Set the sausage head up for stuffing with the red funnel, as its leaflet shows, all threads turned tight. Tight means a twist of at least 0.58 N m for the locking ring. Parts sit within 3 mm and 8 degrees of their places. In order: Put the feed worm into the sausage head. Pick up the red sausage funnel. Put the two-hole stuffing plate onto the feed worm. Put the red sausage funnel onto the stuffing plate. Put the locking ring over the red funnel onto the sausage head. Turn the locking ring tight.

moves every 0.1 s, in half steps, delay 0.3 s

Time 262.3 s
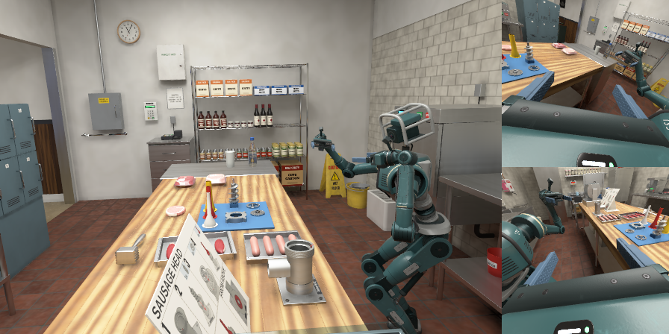C512 R606578747488515402402484509110e663625804 L625569632436510576576495565110e654637574

hold
R500498500 L500498500
R500490500e500490500 L500490500e500490500
R500478500e500478500 L500478500e500478500
R500468500e500468500 L500468500e498468501
R500460500e500460500 L500460500e500460500
R500452500e497452500 L500452500e502450496
R500450500e497452500 L500450500e500448494
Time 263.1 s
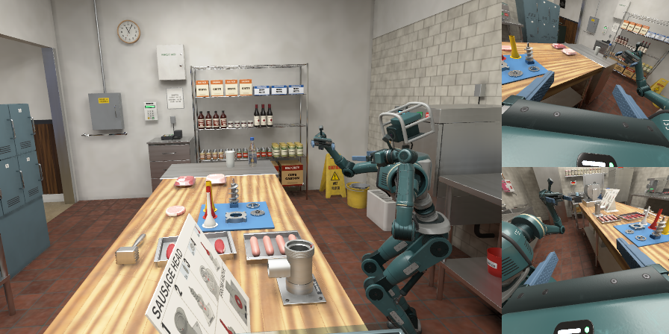C512 R606574747488515402402484509110e663621804 L625566632436510576576495565110e654633574

R500456500e497458500 L500456500e500456497
R500460500e500460500 L500460500e500460500
R500460500e500460500 L500460500e500460500
R500462500e500460500 L500462500e500462500
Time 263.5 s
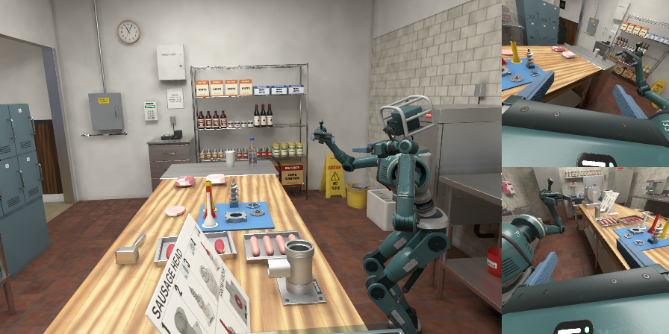C512 R606564747488515402402484509110e663611803 L625555632436510576576495565110e654622573

R500464500e500462500 L500464500e500464500
R500464500e500464500 L500464500e500464500
R500464500e500464500 L500464500e500464500
R500464500e500464500 L500464500e500464500
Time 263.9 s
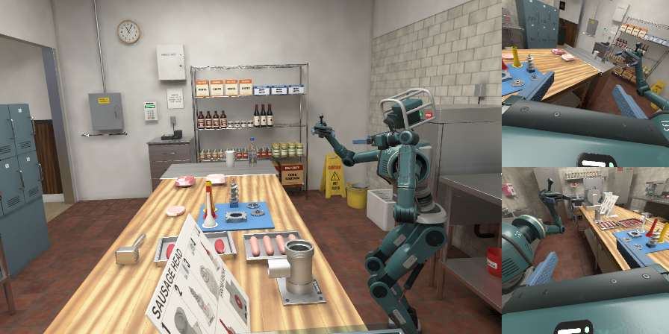C512 R606555747488515402402484509110e663602804 L625547632436510576576495565110e654613573

R500464500e500464500 L500464500e498464501
R500464500e500464500 L500464500e500464503
R500462500e500462500 L500462500e501462502
R500460500e500460500 L500460500e500462500
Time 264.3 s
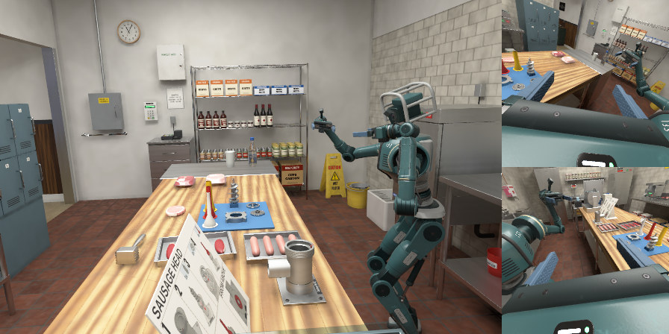C512 R606547747488515402402484509110e663594804 L625539632436510576576495565110e654605573

R500460500e500460500 L500462500e498462501
R500460500e500460500 L500460500e500460500
R500462500e500460500 L500460500e500460500
R500460500e500460500 L500460500e500460500
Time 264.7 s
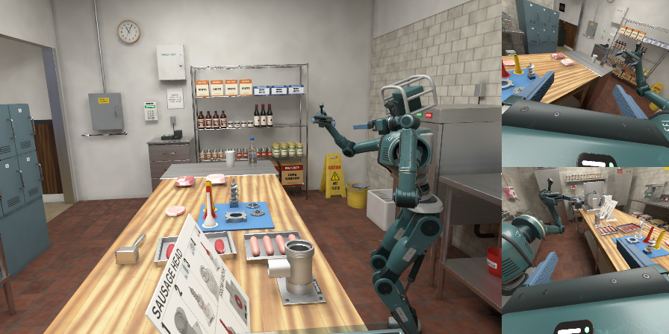C512 R606539747488515402402484509110e663586803 L625530632436510576576495565110e654597573

R500462500e500460500 L500462500e500462500
R500464500e501464502 L500464500e500466503
R500472500e506468500 L500472500e499474508
R500484500 L500484500e501486507
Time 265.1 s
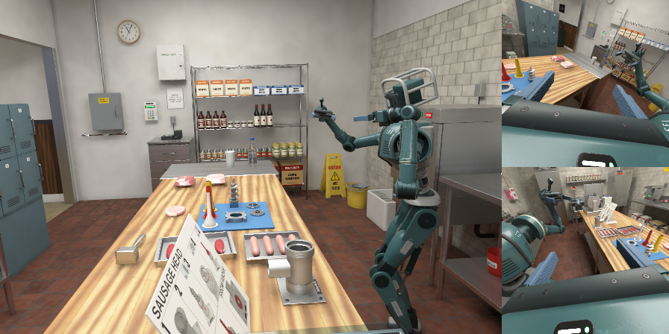C512 R606530747488515402402484509110e663577803 L625521632436510576576495565110e654588573

R498494501 Le500494503
hold
R500498500 L500498500
hold
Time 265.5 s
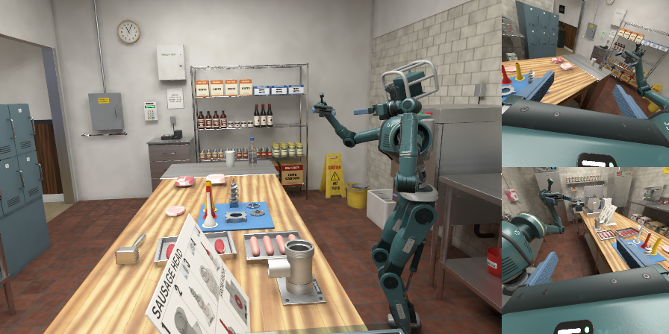C512 R606525747488515402402484509110e663572804 L625517632436510576576495565110e654585575

hold
B501500499
B509500497
B523501492
B538501486
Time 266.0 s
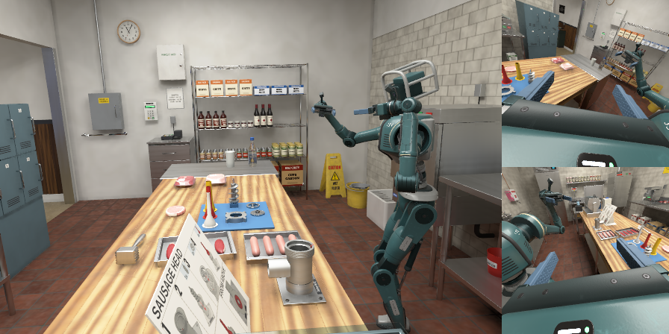C512 R606525747488515402402484509110e663572804 L625517632436510576576495565110e654585574

B550501481
B556500479
B556500479
B552500481
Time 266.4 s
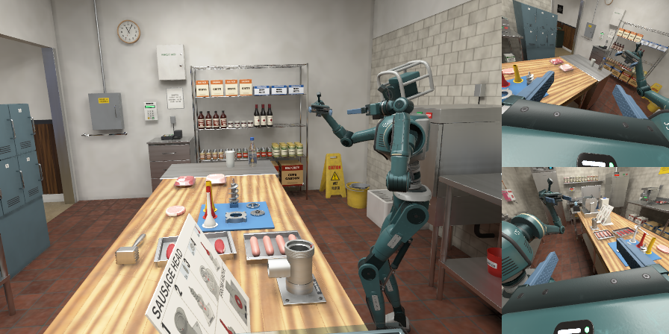C512 R597525753485515402402484512110e653572809 L612516637438509578578495562110e635584580

B544501484
B533501488
B518501493
hold
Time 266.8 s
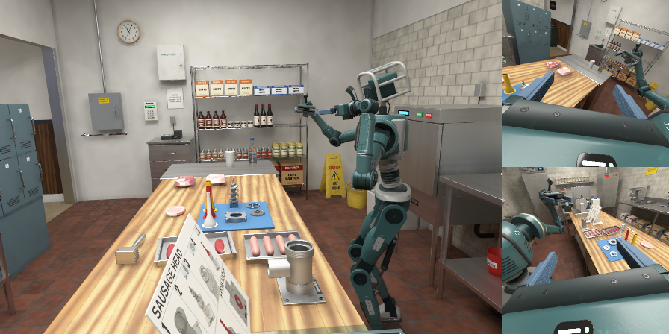C512 R577525766479515403403484518110e638572818 L586517650443510582582495557110e607584591

hold
hold
hold
hold
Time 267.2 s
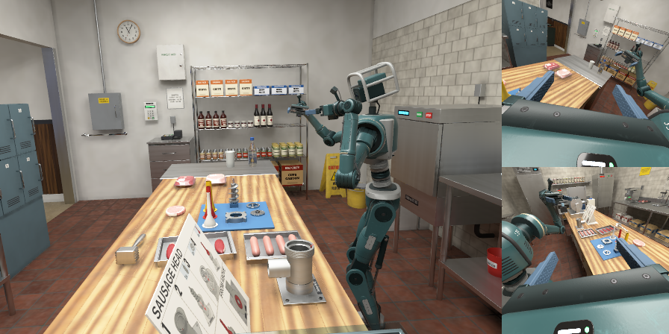C512 R572525770478515404403484520110e635572820 L578517653445510583583495556110e601584593

hold
hold
R499512498506504498500 L483512502496498498497
R494526500512510495500 L463528503495496497493
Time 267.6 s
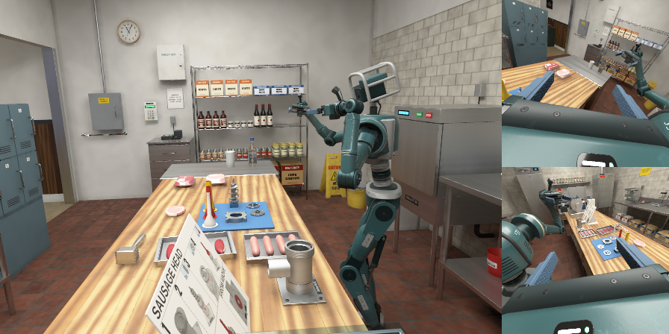C512 R572525770478515404403484520110e635572820 L579516653445510583583495556110e601584593

R493540498516516491500 L446540505492496494500
R493552498521518487500 L435546504489494494494
R493556498524520485500 L425552505488492492500
R490558498524520485500 L416560507488492492495
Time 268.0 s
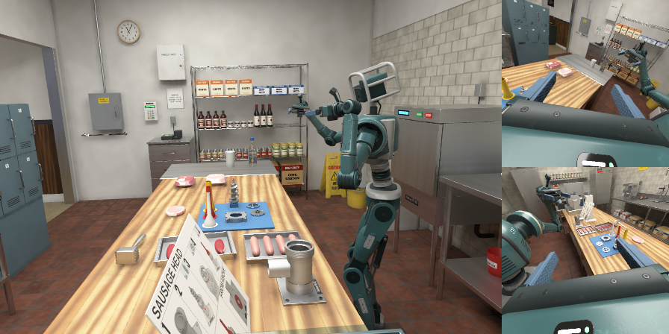C512 R572529770473521406404486524110e638573821 L574520654443513581582495557103e602587594

R490558498524520485500 L412562505486492491500
R489560499524520482500 L412564505486490491494
R490560501524520482500 L410564507486490491500
R492558499521520482500 L409564505486492491494
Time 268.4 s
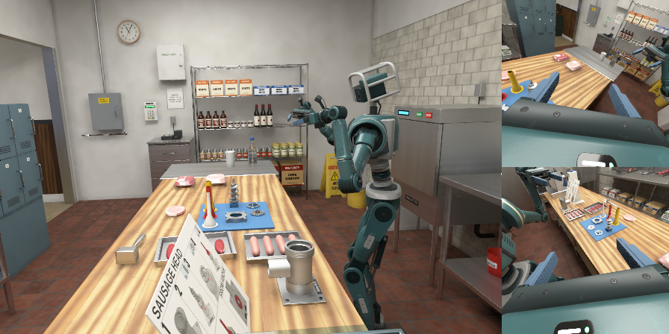C512 R570541769463540416407491536110e643572825 L556532655441524577579496562092e604591595

R490558498521520482500 L410564504486490491500
R492556499520518480500 L410562504486490491494
R494546500517514483500 L410562504486490491500
R494532500512510489500 L409562505488490489495
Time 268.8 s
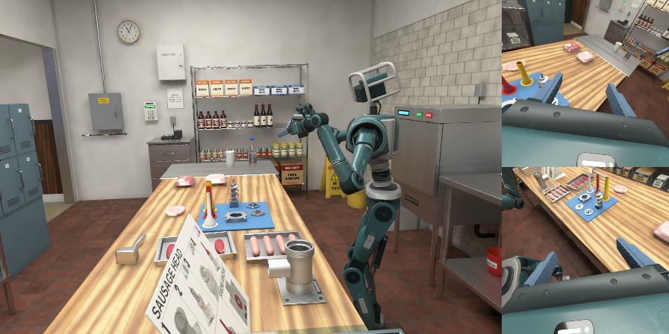C512 R568554769459559431413496549110e645571826 L537546656438536570574497567080e605588593

R497518500506504495500 L410562507488490489500
L410560504488490489494
L410560504488490489500
L410562507488490489494
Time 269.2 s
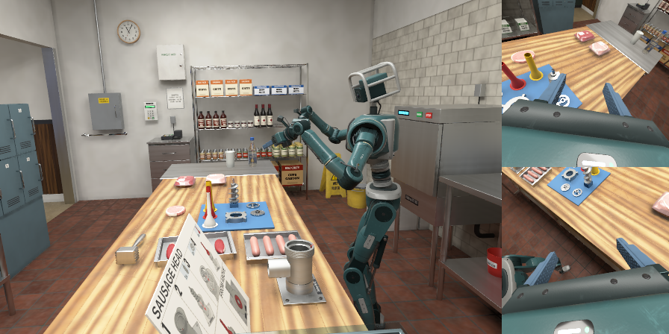C512 R567563769459570442418499557110e644570826 L517560658437548562569498572069e599580591

L410562507488490489500
L412558505488490489496
L420552506489492491500
L430546505492492491497
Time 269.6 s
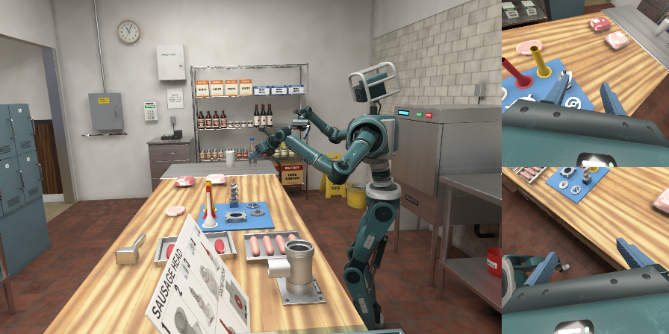C512 R567564769460571442418500557110e644570826 L500572659438557554565499576057e590579597

L442538503493494492500
L454528503495494494500
L474514501
hold
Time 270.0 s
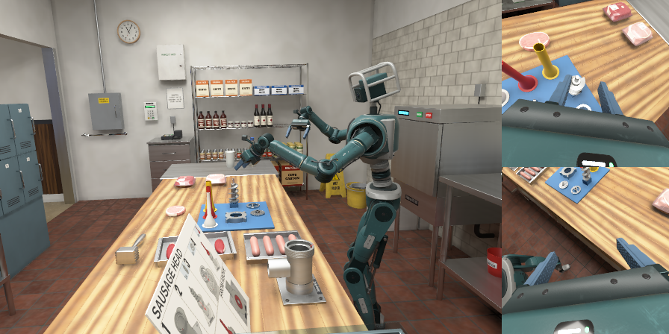C512 R567564769460571442418500557110e644570826 L482585660440566546560499580050e579579611

hold
L500498500
hold
hold
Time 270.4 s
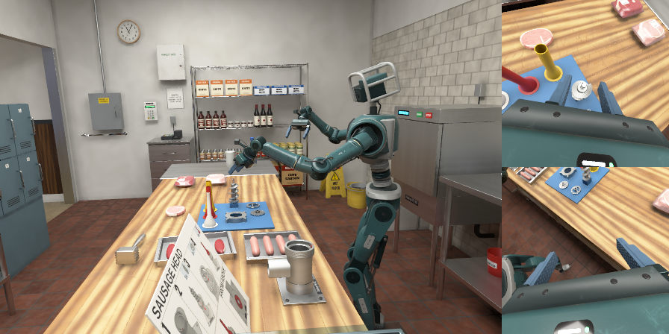C512 R567564769460571442417500556110e644570826 L476589661441569543558500581050e575578616

L494514505500500500488
L489528509500500500477
L491540511
L492542509
L495538504
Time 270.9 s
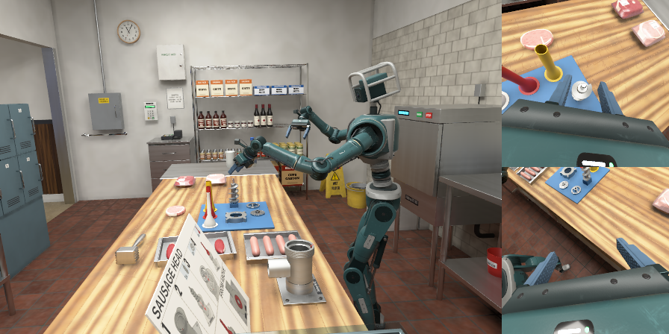C512 R567563769460571442417500556110e644570826 L475591661441569542558500581042e575579617

L498530501
L500516500
hold
hold
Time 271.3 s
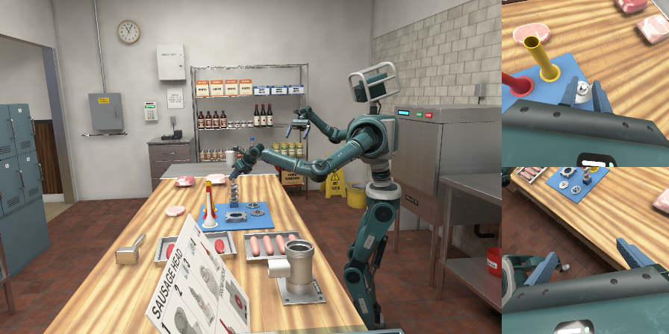C512 R567564769460571442417500556110e644570826 L474598663441569542558500581027e575582618

L500500500500500500473
hold
hold
hold
hold
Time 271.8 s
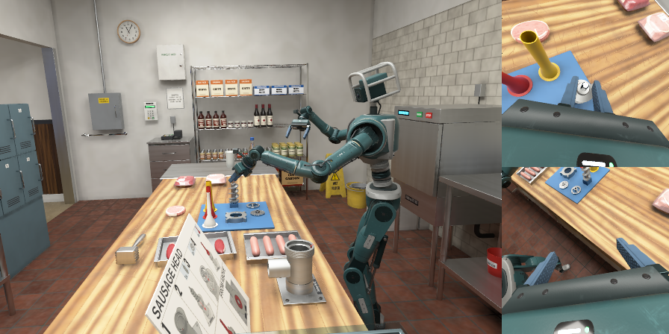C512 R567563769460571442417500556110e644570826 L474601663441569542558500581021e576582618

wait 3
L501482502
L500464500e494492505
L499442498500498503500
L502432499500494503500
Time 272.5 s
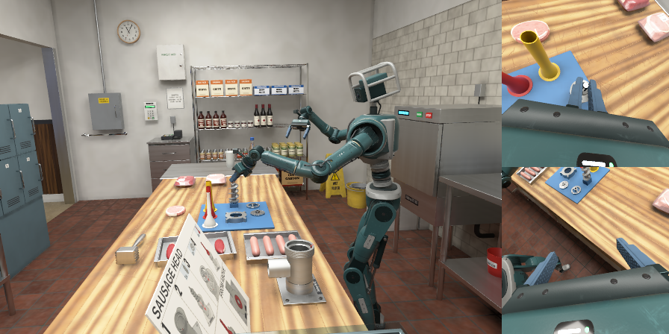C512 R567564769460571442417500556110e644570826 L474601663441569542558500581012e576582618

L502426493501486502500
L498420486501478502500
L496414471500470503500
L496414456500464503500
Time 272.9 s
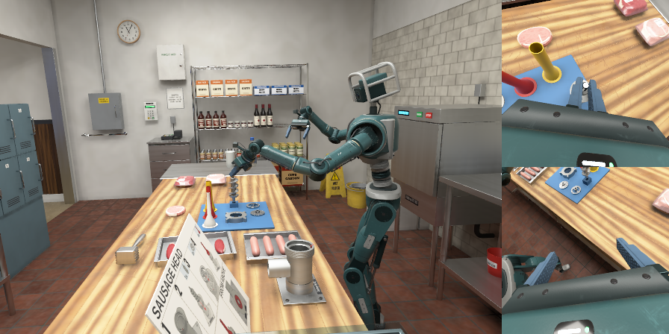C512 R566563769460571442417500556110e644570826 L474590662440569540555500583012e573578619

L496424440501462502500
L493434429501462502500
L493444416501462502500
L493454407500462503500
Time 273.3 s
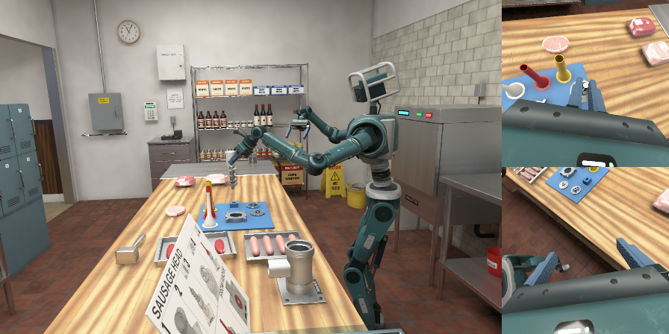C512 R566564769460571442417500556110e644570826 L473573655432569524534500594012e571571618

L494464402500462503500
L493470397501464502500
L493476395500464500500
L494482393498464501500e499482496
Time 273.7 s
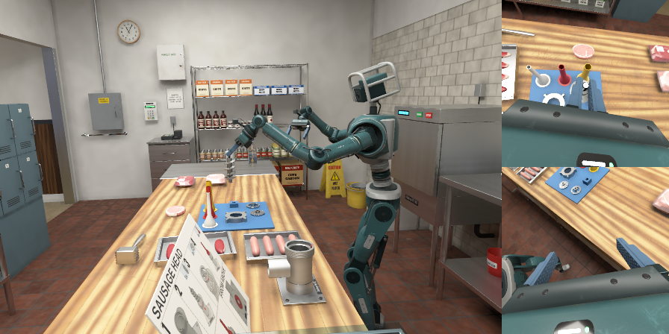C512 R566564769460571442417500556110e644570826 L471562636428569504506500600012e571565615

L495486400498468501500
L496490413500474500500
L497492433498480501500e504476489
L499494453498486501500e504478489
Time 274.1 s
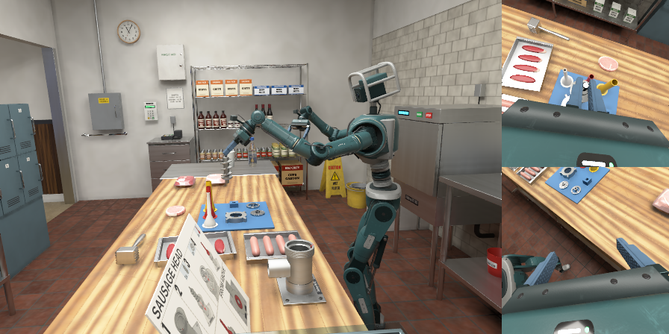C512 R566564769460571442417500556110e644570826 L469559613429569485479500598012e571560613

L500494476501492502500e502488496
L502496493
L501496502498500501500
hold
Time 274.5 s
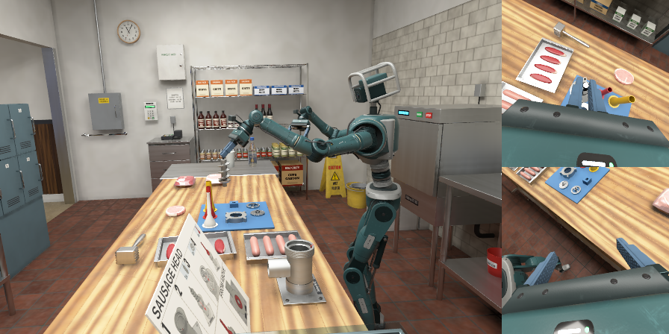C512 R566564769460571442417500557110e644570826 L468558599432569475466500594012e572556612

B500500501
B503502507
B509505519
B516509533
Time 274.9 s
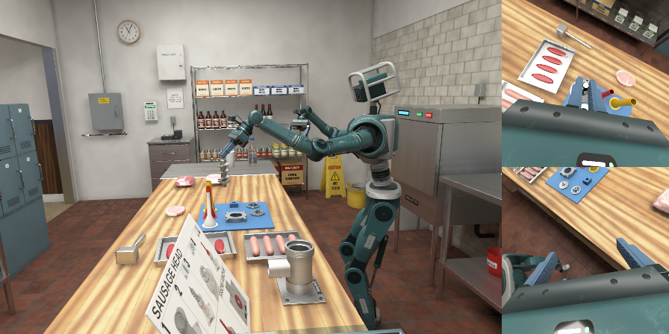C512 R566564769460571442417500556110e644570826 L468558599432569475465500594012e572556612

B522512545
B528515556
B532518564
B534520570
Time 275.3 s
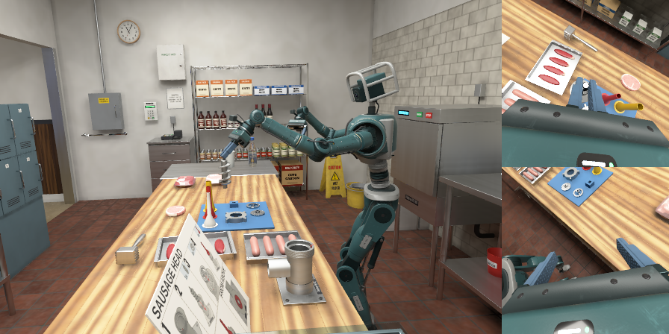C512 R559563763463570439415500552110e633570824 L470557588433569471460500592012e573556606

B535521574
B535521574
B535520572
B533519568
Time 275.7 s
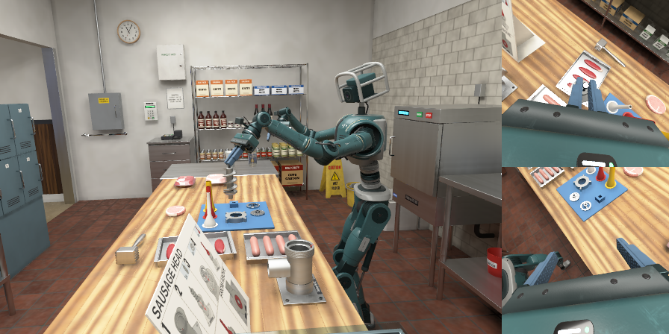C512 R531564734477571433405500532110e585570806 L482558543441569457441500581012e579556581

B529517561
B525514552
B519511540
B513507527
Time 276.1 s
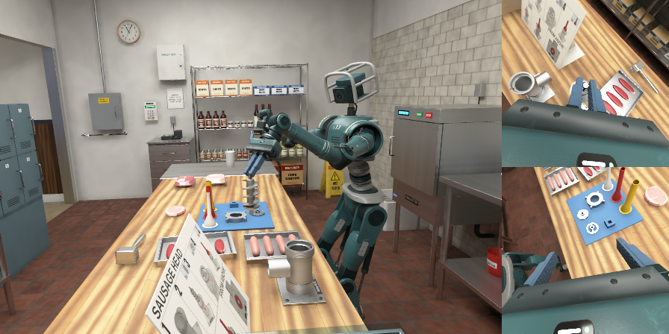C512 R510564699492571430401500511110e549570783 L503558503452569446425500567012e590556561

B507503514
hold
hold
hold
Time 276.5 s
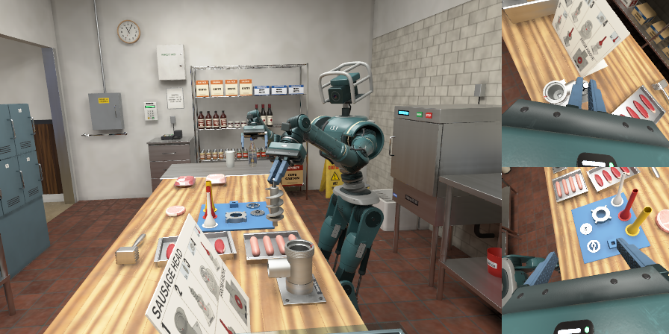C512 R503564680500571429400500500110e535570771 L517558484458569441419500558012e596556554

hold
hold
hold
hold
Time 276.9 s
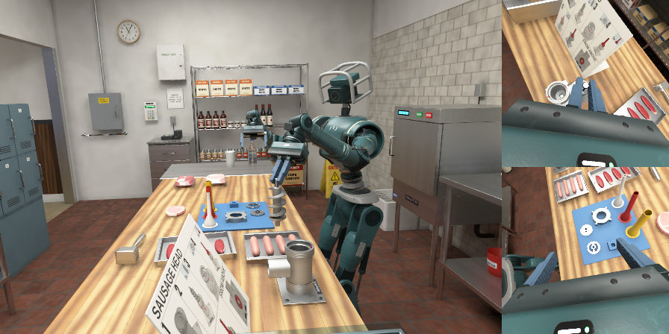C512 R503563680500571429400500500110e535570771 L518558485458569441418500558012e596556554

L515498492
L527502479
L543508465
L555512457500502500500
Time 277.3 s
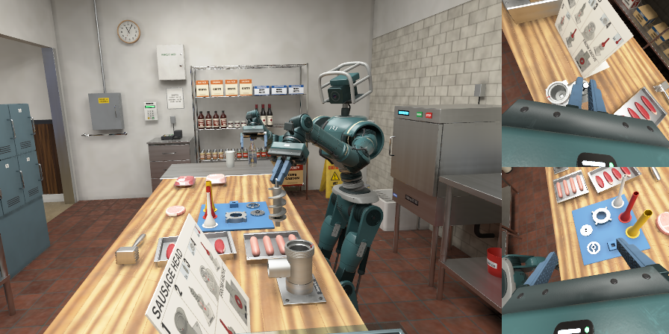C512 R503564680500571429400500500110e535570771 L519558484458569441418500558012e596556553

L554522458
L542532466
L524544482
L509550495
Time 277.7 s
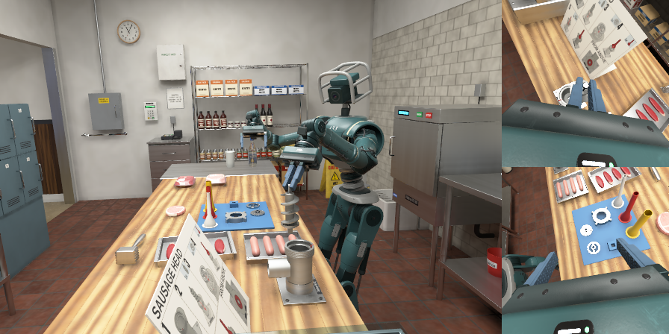C512 R503564680500571429400500500110e535570771 L528561476458569441419500558012e602557551

L503552503
L503550503
L501554502
L500560503
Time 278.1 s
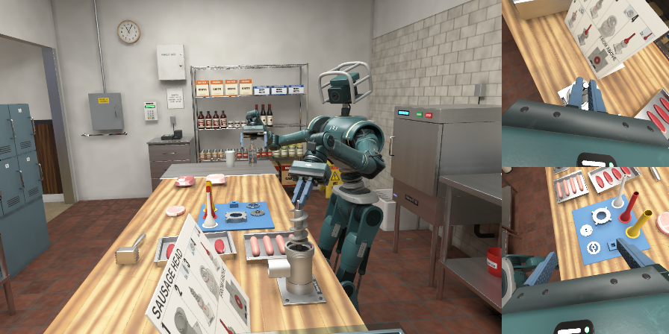C512 R503564680500571429400500500110e535570771 L532574472458569441419500558012e609562550

L501564502
L501564502
L501552502
L501536502
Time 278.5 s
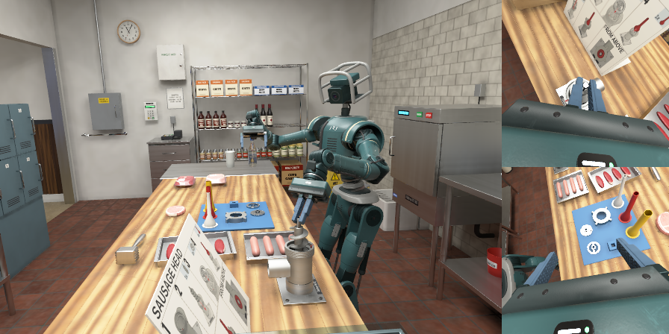C512 R503564680500571429400500500110e535570771 L532587472458569441419500558012e612567550

L500524503
L501520504
L501522502
L501518502
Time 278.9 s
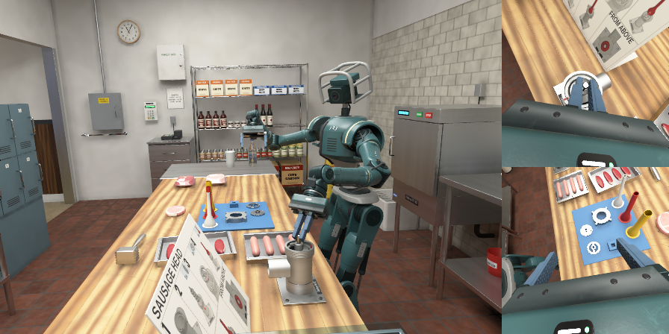C512 R503564680500571429400500500110e535570771 L532597472458569441419500558012e614570550

hold
L500504503
hold
hold
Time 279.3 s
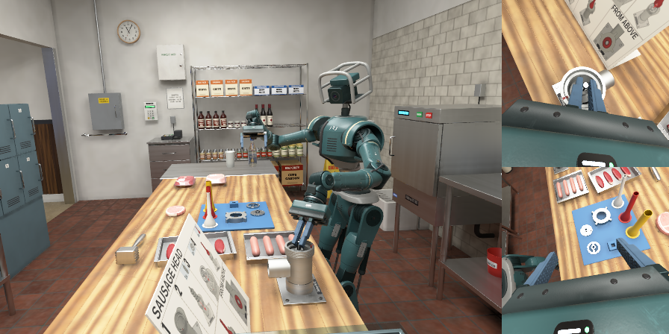C512 R503563680500571429400500500110e535570771 L532601472457568441419500558012e614572551

R496512490500498500495 L500506500502502499514
R494526478500494500485 L501504502
R493546464500490500500 L502490506
R492562454500486500488 L508472509
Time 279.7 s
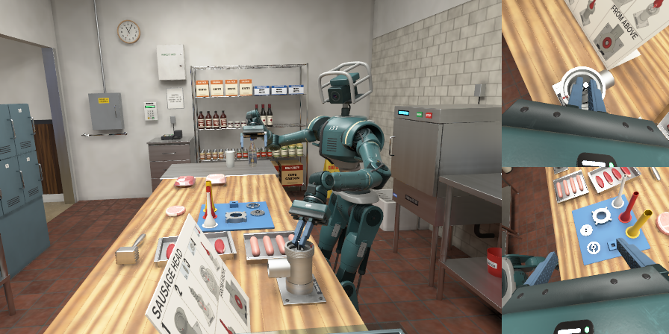C512 R503564680500570429400499500109e535570771 L532601472457568441419500558012e614572551

R492574451500484500500 L509464511
R490584453500484500491 L506466513
R490590455500486500500 L494470524500504500500
R493594461500486500495 L483476539500510500506
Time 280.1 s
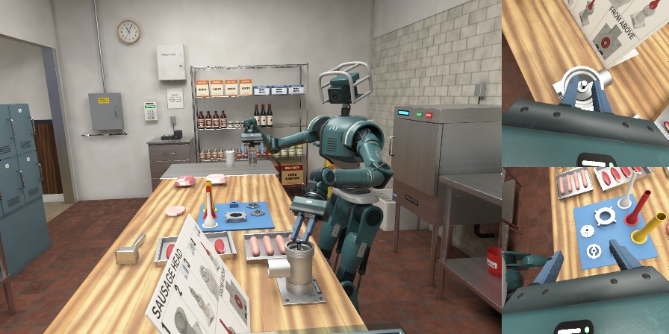C512 R501577671507571430401500489084e533576764 L533596474457569441419500559026e617570550

R494596468500486500500 L469480562500516500500
R495596476500488500500 L459484581498518501507
R495592483500490500500 L454488590500520500500e504508502
R498584491500490500500 L453492595501520502503e495514504
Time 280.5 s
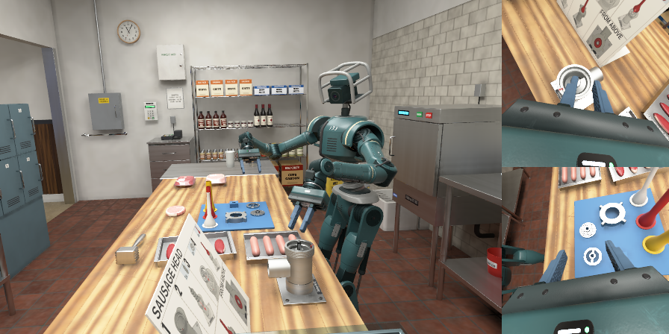C512 R499595663515571431402500479072e534582758 L531591481454569443422500563031e619569549

R499564496500492500500 L450494597501520502500
R500544497501496502497 L451494596500518500503
R500522500501498502497 L451496596500518500500
R498506501500500500500 L451498596500518500503
